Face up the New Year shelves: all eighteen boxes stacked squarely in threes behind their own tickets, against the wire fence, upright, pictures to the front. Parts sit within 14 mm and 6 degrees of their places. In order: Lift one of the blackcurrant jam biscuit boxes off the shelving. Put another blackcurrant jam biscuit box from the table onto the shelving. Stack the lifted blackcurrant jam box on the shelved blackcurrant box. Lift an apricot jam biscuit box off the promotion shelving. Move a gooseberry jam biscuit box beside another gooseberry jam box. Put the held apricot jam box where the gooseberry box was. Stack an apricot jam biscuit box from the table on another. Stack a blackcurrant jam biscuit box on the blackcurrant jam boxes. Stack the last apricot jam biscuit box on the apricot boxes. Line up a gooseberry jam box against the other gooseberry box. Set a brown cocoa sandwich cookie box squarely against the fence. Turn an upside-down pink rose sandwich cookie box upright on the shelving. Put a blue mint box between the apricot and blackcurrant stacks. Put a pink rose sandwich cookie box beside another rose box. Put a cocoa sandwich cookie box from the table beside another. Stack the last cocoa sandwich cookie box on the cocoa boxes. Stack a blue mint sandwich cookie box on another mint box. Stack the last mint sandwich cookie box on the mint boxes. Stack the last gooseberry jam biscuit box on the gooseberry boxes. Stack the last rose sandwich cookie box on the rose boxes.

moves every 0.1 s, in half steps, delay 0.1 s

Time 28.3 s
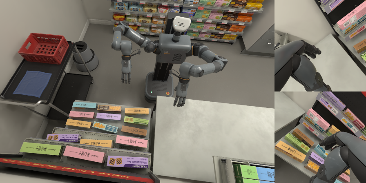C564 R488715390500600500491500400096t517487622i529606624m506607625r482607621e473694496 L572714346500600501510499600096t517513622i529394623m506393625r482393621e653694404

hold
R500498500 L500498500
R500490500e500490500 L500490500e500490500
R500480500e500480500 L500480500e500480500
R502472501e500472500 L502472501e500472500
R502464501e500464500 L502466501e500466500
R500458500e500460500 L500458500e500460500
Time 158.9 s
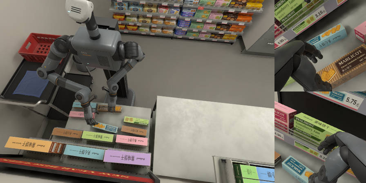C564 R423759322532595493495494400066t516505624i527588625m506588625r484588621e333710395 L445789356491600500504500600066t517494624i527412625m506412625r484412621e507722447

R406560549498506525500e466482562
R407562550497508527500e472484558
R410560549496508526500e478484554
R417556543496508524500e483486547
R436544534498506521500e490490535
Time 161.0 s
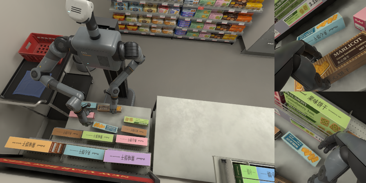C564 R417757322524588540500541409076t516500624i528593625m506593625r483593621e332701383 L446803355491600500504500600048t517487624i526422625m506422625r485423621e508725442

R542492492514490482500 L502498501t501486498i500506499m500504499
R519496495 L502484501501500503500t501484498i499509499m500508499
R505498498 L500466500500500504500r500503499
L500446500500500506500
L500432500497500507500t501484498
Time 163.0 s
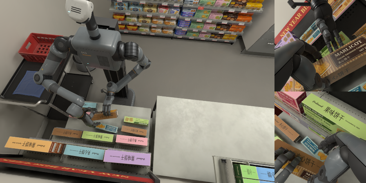C564 R427754321532579552513551415076t516500624i528593625m506593625r483593621e338702377 L443762332500569428512572568045t517485624i526423625m506423625r485423621e520727431

R509534515501494498500
R511540520500496500500
R513536521498498499500t501502500i500499500m500497500r500497500
R512534522t501508500i499493500m500492500r501492500 Lt500483497
R509528519t500511500i499490500m500488500r501488500
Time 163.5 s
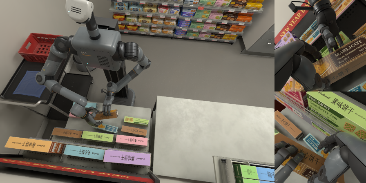C564 R430761325531579553516551415075t516501624i528593625m506592625r483592621e339705378 L443762332500569428512572569045t517485624i526423625m506423625r485423621e520727431

R504516510t500511500i499490500m500488500r501488500
Rt500511500i499490500m500488500r501488500
R500500500t500510500i499490500m500495500r500495500
Rt500499500i500500499m500500499r500499500 Lt501487499i500505500m500505499r500501500
Rt500505499i500500499m500499499r500499500 L501502498t501495500i500502500m500502500
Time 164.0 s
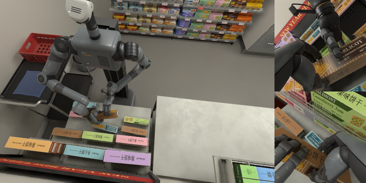C564 R431765327531579553516550415050t517512624i526579625m506578625r485577621e340707380 L443762332500569428512572569045t516485624i526423624m506423625r485423621e520727431

Rt501512499i500496499m500497499 Lt500501500i500499500m500499500r500499500
Rt501515498i499493499m500495499 L500502500i500498500m500498500
Ri499492499r500497499 L500500504t500501500i500498500m500498500r500498500
Rt500515498i499490499m500492499 L500498506t500501500i500497500m500498500r500497500
Rt501515498 L501496509t500505500i501494500m500494500r499494500
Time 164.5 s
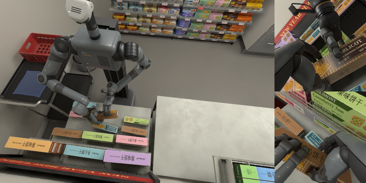C564 R431765327531579553516550415048t517514624i527580624m506578624r485577621e340707380 L443762332500569428512572568050t516488624i526421625m506421625r485421621e520727431

L500484520t501510500i501490500m500489500r499489500
Rt501516498 L501470535499498497500t501508500
L507460557500494489500
R497498501 L521460569500488480500t500501500
R479492498495500502500 L550480567498480464500
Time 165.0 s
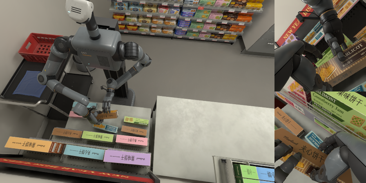C564 R431765327531579553516550415047t517514624i526578624m506577624r485576621e340707380 L444756340503569428513571569069t517497624i527411625m506410625r484410621e521723437

R454484491488502504500 L579506550499474452500
R422474485480506507500 L597528521504476454500e501470539
R397464481473506508500 L605540492511478463500
R383460479470508509500 L598552463519482480500
R381460478468508508500 L585560442525488497500
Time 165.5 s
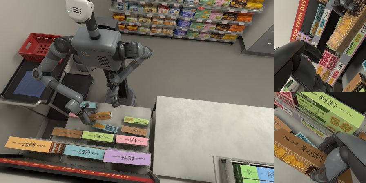C564 R415760323529587540511538408047t517514624i526578624m506577624r485576621e330702388 L467759349541563434524562575070t517497624i527411625m506410625r484410621e522715449

R381460474468508508500e445444568 L575564423531496515500
R385462469468510508500e453442565 L570562410533502529500
R388464462466510510500 L562558403534508538500
R392466453464512509500 L560556397533512546500e541518433
R407474437465516507500 L556550398531518550500e572506405
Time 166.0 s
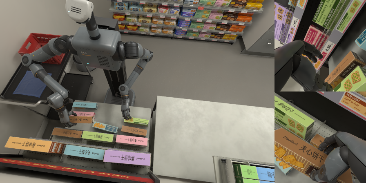C564 R384750315524597509501509400047t517514624i526578624m506577624r485576621e316688406 L486776330531584456515542590070t517497624i527411625m506410625r484410621e525718442

R429482425466516503500 L550544402528520546500e593486385
R455490431473514502500 L539532421521518537500
R476496449482512501500 L529520445515512526500
R489498474489506500500 L515510474507506514500
R498500495496502500500
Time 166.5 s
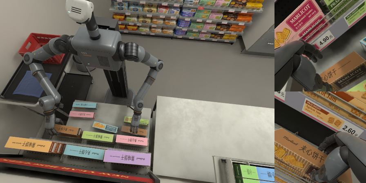C564 R366746297519596480488482402047t517514624i526578624m506577624r485576621e317692410 L497787308491596475517526595070t517497624i527411625m506410625r484410621e544715416

L498498504
hold
L501502498
R502500496506498500500 L501516492
R500504496513494501500 L499530487
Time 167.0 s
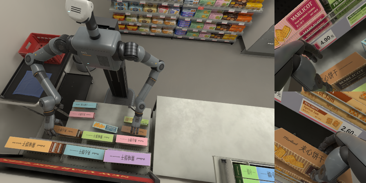C564 R366746296519596478487480403047t517514624i526578624m506577624r485576621e318693410 L497788307489596476517526595070t517497624i527411625m506410625r484410621e545715415

R498518490512494503500 L499540487
R496532488510496502500 L498544488
R499532491 L500544496
R500524496t501512498i500494499m500496499r500499500 L500540500t500499500i500503500m500503500r500503500
R499510502t500504500i500498500m500499500 L499536502t500493500i499508500m500508500r501509500
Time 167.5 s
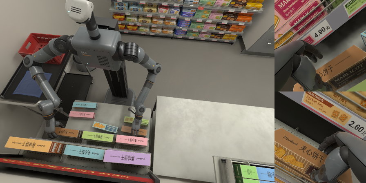C564 R366752294518597487491489401047t517514624i526578624m506577624r485576621e318693404 L497798304489596476517526595070t517497624i527411625m506410625r484410621e538721413

Rt500499500i500501500m500501500r500501500 L500530500t500489500i499512500m500512500r501512500
R500496504t500499500r500502500 L502518501t500490500i499512500m500512500r501512500
R500494504t500499500i500502500m500502500r500503500 Lt500490500i499510500m500511500r501510500
R501478503t500498500i500503500m500503500r500503500 Lt500502500i500501500m500501500r500500501
R502462505t500495500i501506500m500507500r499507500 Lt501495499i500502499m500500499r500501500
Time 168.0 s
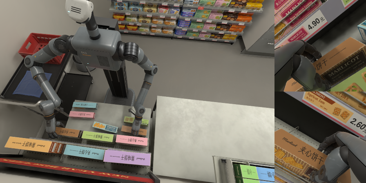C564 R366753294518597487491489401051t516512624i527580624m506578625r485578621e318693405 L497804304489596475517526595050t517489624i526423625m506423625r485423621e533725413

R504448526t500493500i501508500m500509500r499509500 Lt501488499i500504499m500501499r500501500
R509448551501498503500t500495500i501506500 L500498500t501483498i499508499m500504499
R515476582505494504500e477452549 L500482500m500504499r500502499
R522514602508490508500e482458553 L500462500t501483498i499510499m500507499r500503499
R527554600510490508500 L500440500i499511499
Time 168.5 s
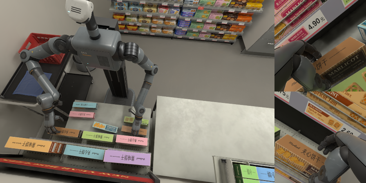C564 R367742305517598488493489401066t516505624i527588624m506588625r484587621e314684412 L497803304490596476517526595048t517487624i526423625m506423625r485422621e534724413

R529582586510490508500 L495424502501498498500r500502500
R530600573509494510500 L470414509508498497500i499509499m500505499e559448477
R531604567508496512500 L443412517515496495500e556448460
R533600570506500516500 L422418520518496494500e532468448
R537596576504502517500 L410422514518496494500e508496440
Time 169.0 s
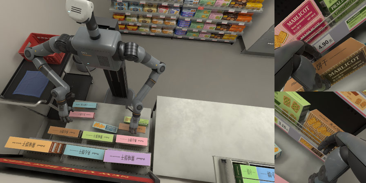C564 R375763328508600497501497400066t516505624i527588624m506588625r484588621e316691422 L491783306492598481516521597047t517488624i526424625m506424625r485423621e548713409

R542586587503504519500 L401426509515498495500e486518436
R541574595504504521500 L399432503512498496500e465532433
R542560602504506521500 L396434500510498498500e449540431
R541548599503506519500 L394436499510498498500e437542428
R531532580503504514500 L394438499e426542428
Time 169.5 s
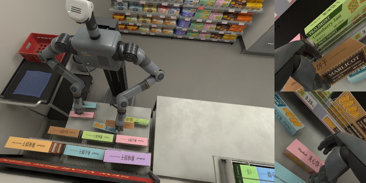C564 R385785352490600500497500400066t516505624i527588624m506588625r484588621e326707433 L465764309496600493514508599047t517488624i526424625m506424625r485423621e542718393

R521518554502502510500 L392440498503500499500e417538429
R508508527 L393444497e410530430
L394444495500498500500e407520433
R498500499500500500500 L393446492497498501500e401512435
L391450491495498502500e400504439
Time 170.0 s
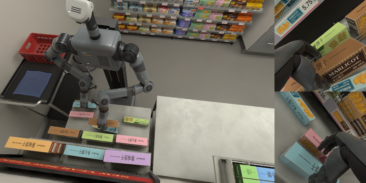C564 R390789365483598502495501400066t516505624i527588624m506588625r484588621e330711439 L437749309497600496513504599047t517488624i526424625m506424625r485423621e520727374

L390454489493500501500
L389458486490500502500
L387464481490500504500
L386474476490500504500e421456439
L387482470487500505500e434436425
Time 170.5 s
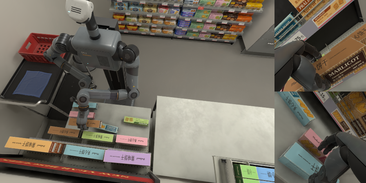C564 R390789364482598502495501400066t516505624i527588624m506588625r484588621e330711438 L406737305496599489512511599047t517488624i526424625m506424625r485423621e492725360

L392490463487500505500e428442444
L394496462487500505500e418456472
L400496465487500505500e418462489
L422498474490500504500e436470497
L449500481494502504500e459478500
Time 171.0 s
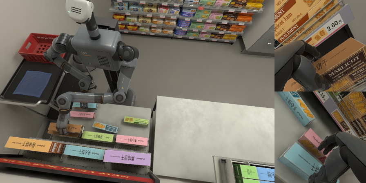C564 R390789364482598502495501400066t516505624i527588624m506588625r484588621e330711438 L377734296493597478511522597047t517488624i526424625m506424625r485423621e471711348

R502500501 L479500489496502505500
hold
hold
hold
R501520498 L498502499508502501500
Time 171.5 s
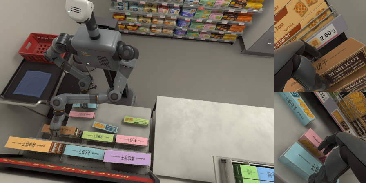C564 R390789364482598502495501400066t516505624i527588624m506588625r484588621e330711439 L370734294491596475512526596047t517488624i526424625m506424625r485423621e466708348

R502542496500502500500 L497506497514504504500
R503550497 L499518491513506505500
R503548499t501503500i500496500m500497500r500497500 L500530489509504504500t500483498
R500544500498500499500t501508500i499491500m500492500r501491500 L501528492
R499536502t500512500i499487500m500488500r501488500e508510492 L500520496t500487499i500507499m500503500
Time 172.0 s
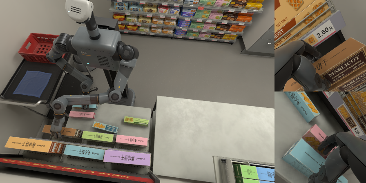C564 R390799364482598502494501400066t516506624i527587624m506588625r484587621e334715438 L369738293488598484514518597047t517488624i526424625m506424625r485423621e466709348

R499522502t500511500i499488500m500488500r501488500 Lt501496500i500502500m500501500r500501500
Rt500510500i500501500m500495500r500495500 L501502503t501501500i500499500m500499500r500499500
Rt501502500i500499500m500501500r500500501 L501498503t501501500i500498500m500499500r500498500
Rt501509499i500497499m500500499r500499500 L500494504t501501500i500498500m500498500r500497500
Rt501514498i499492499m500497499 L500480504t500502500i500498500m500497500r500497500
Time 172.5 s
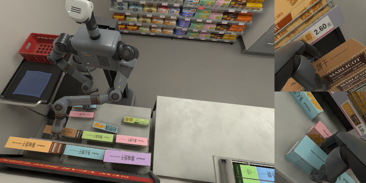C564 R390804364483598501494500400049t517513624i526579625m506578625r485577621e335717437 L369741293488598484514517597050t516490624i526423625m506423625r485422621e466710349

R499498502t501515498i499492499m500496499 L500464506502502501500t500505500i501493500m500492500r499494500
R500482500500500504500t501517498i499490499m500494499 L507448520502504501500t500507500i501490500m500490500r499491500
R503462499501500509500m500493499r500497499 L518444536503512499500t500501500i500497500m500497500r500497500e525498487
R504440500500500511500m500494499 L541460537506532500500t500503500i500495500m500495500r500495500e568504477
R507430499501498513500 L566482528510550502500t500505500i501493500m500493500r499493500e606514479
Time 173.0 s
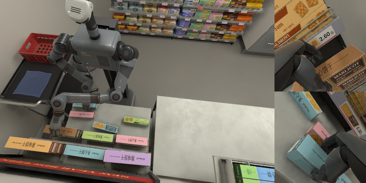C564 R390800364480598501494500400046t517515624i526577625m506577625r485577621e334716437 L371730297487598486518516597065t517495624i527414625m506414625r484414621e469709347

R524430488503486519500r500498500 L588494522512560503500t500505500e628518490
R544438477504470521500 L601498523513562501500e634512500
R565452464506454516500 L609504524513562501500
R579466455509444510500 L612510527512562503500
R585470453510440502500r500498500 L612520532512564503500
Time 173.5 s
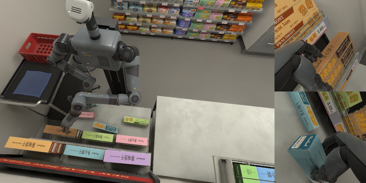C564 R398784359466594498514503401045t516515624i526576625m506577625r485575621e335718430 L393728304482598503564509576076t517499624i528407625m506407625r483407621e501712345

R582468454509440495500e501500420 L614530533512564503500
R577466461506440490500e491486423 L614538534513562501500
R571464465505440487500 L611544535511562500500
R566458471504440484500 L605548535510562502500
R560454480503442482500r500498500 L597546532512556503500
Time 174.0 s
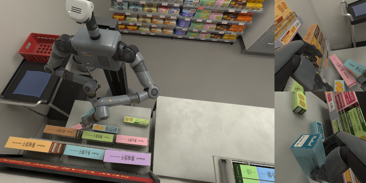C564 R420775348474596487565508424045t517515624i526577625m506577625r485573621e335718410 L424736314487597520595506529076t517500624i528407625m506407625r483407621e531705353

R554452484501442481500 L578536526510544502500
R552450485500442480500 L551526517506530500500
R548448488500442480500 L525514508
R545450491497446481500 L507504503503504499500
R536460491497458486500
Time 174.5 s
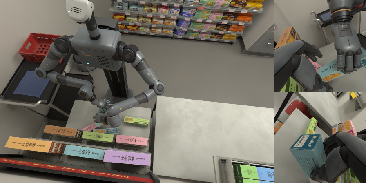C564 R436763343498598480595495470045t516515624i526577625m506577625r485571621e330706392 L441745320494596529600507496076t517500624i528407625m506407625r483407621e538702357

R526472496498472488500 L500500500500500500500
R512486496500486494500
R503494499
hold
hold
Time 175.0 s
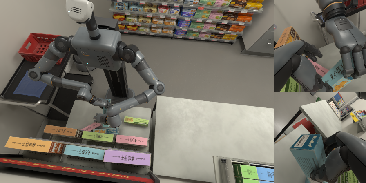C564 R442757342511597480599487493045t516515624i526576625m506577625r485571621e330697382 L441745320494595529600507496076t517500624i528407625m506407625r483407621e538702357

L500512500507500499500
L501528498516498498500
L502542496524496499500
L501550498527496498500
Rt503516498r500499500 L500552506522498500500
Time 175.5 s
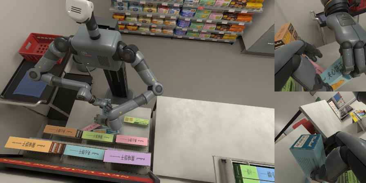C564 R442757342511597480599487493045t516515624i526576625m506577625r485571621e330697383 L441750320495592539600507498076t517500624i528407625m506407625r483407621e535704356

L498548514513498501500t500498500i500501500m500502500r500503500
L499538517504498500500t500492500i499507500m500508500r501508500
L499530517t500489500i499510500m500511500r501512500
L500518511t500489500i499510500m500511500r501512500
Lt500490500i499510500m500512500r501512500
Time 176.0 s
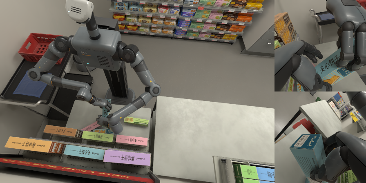C564 R442757342511597480599487493046t518515624i526577625m506577625r485571621e330697383 L441761323494587549600507500063t517493624i527413625m506414625r484414621e532709357

Lt500490500i499511500m500499500r500505500
R500500500t500512498i499493499m500496499r500499500 L500500500t501500500i500499500m500501500r500503500
R498502499t500504500i500498500m500498500 Lt500501500i500498500m500501499
Rt500499500i500501500m500501500r500501500 Lt501492499i500504499m500509499r500504500
R499500502t500499500i500501500r500502500 Lt501484497i499511498m500510498
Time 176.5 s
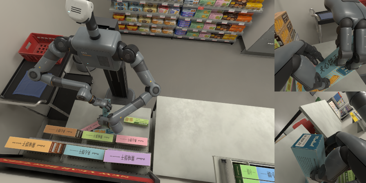C564 R442757342511597480599487493046t517514624i526577625m506577625r485570621e330697383 L441762324494587549600507500048t517485624i527420625m506420625r485424621e532709358

R497498501t500499500i500502500m500502500r500503500 Lt501485497
R497496503t500499500i500502500m500502500r500503500 Lt499501500i500501500m500501500
R497492503t500495500i501505500m500506500r499508500 Lt499504501i500499501m500499501
R495476507t500491500i501510500m500510500r499514501 Lt499507502
R494456510501500498500i501510500m500509500r499514501
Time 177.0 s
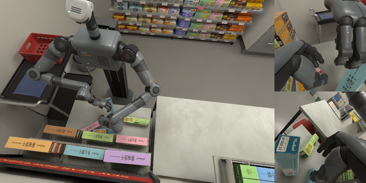C564 R441756342511597480599487493053t517511624i527580625m506581625r485574621e329697383 L441762324494587549600506500030t517475622i526428624m506428624r485428621e532709358

R485444511505508493500r499511500
R474444506511520489500i500502500
R459470500520534482500 Lt500501500
R447502491527544477500
R437520489528548475500
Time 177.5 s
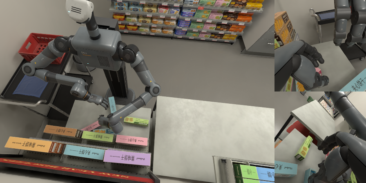C564 R436744344516598486596481478070t517503624i527590625m506589625r484590621e322691390 L441762324494587549600507500033t517478623i526428625m506428624r485428621e532709358

R435526490525550476500 L498496499
R437530491524554478500 L500478494496490498500
R441536491523556481500 L500452489492476494500
R451544488523556486500 L500422480486460492500
R462554482522556488500 L499398471482448492500
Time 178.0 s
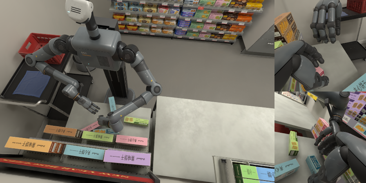C564 R420751341534594497567474431070t517503624i527590625m506590625r484590621e318695414 L441757322492588546600505508034t517478623i526428625m506428624r485428621e535707359

R476564470522558490500 L498388464479444493500
R488574460521560491500 L496384453479442493500
R507580451520560493500e605610535 L493390443480442496500
R526584444520558493500 L495394435482444497500
R541586437518556494500 L495400429485446500500
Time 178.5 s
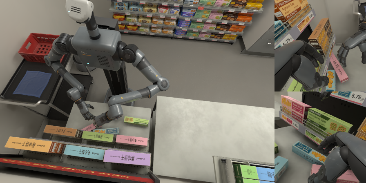C564 R414768333542591496519487403070t517503624i527590625m506590625r484590621e335718429 L439728310480596521583505555034t517478623i526428625m506428624r485428621e545697361

R548582438516554498500 L496404422487448501500
R544564451512542498500 L495406418487450501500
R534542466507526499500 L495410413488452504500
R518520484503514499500 L492418410490454504500
R507504494 L493426404491456505500
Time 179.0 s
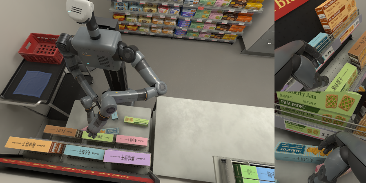C564 R424787319543590491478501402070t517503624i527590625m506590625r484590621e366736427 L438702288475597499549514586034t517478623i526428625m506428624r485428621e537693350

L493444397494460508500
L494460396495462511500
L497480414497472507500
L499490441498480506500
R502500501 L499498471
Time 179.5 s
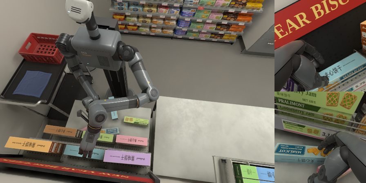C564 R425787318543590490476501403070t517503624i527590625m506590625r484590621e369736427 L436688262471595485515520597034t517478623i526428625m506428624r485428621e523688338

L499500493
hold
hold
hold
hold
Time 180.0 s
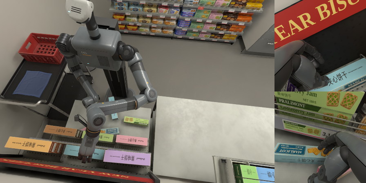C564 R425787318543590490476500403070t517503624i527590625m506590625r484590621e369736427 L436688258471594483510520597034t517478623i526428625m506428624r485428621e521688336

R491494511499498508500 L500510520499504497500t500506500i501494500m500494500r499494500
R481488525499496519500 L504522543500512496500t500511500i501488500m500489500r499489500
R469480543497494529500 L507538572500520494500t500515500i501485500m500485500r499485500
R460474555495492537500e469486539 L507550592501526492500
R455474561495492543500e463484541 L509564599502530490500
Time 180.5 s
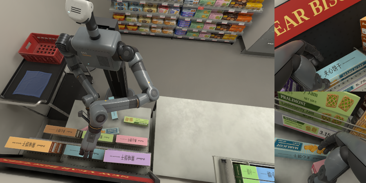C564 R421785323532594489478496402070t517503624i527590625m506590625r484590621e367735431 L437693266472595485519520596053t517488624i527418625m506418625r484418621e526691340

R456476559496492542500 L508574594503532488500
R465482546497494533500 L507586587505532489500
R477488529499494523500 L505594580506532490500
R490494513 L505598576506532492500e538510548
R497500503 L505598571506532492500
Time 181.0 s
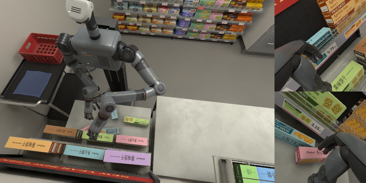C564 R410780336501599487487487402070t517503624i527590625m506590625r484590621e359731440 L439713291479598494547515587065t517494623i527412625m506412625r484412621e539698354

R500500500500500500500 L505600571506532490500
L505602571506532492500
L505600576506530492500
L507596577504530491500
L508594579502530490500
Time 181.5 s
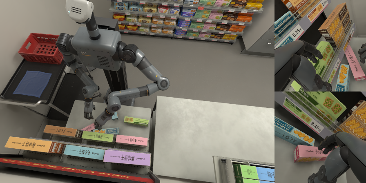C564 R409780337499599487488487402070t517503624i527590625m506590625r484590621e359731440 L441741312486599504571507570065t517494623i527412625m506412625r484412621e546700366

L508594584502530490500
L508590586501528492500
L509588586499526491500
L511586589499526491500
L511586589499528491500
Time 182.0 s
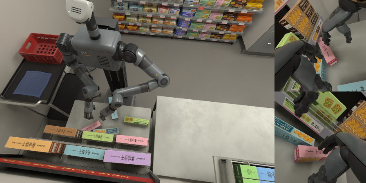C564 R409780337500599487488487402070t517503624i527590625m506590625r484590621e359731440 L443765334497600506587500549065t517494623i527412625m506412625r484412621e549704376

L509584588499526491500
L509576582499524493500
L508560564500518496500
L506540542500512496500
L502520520
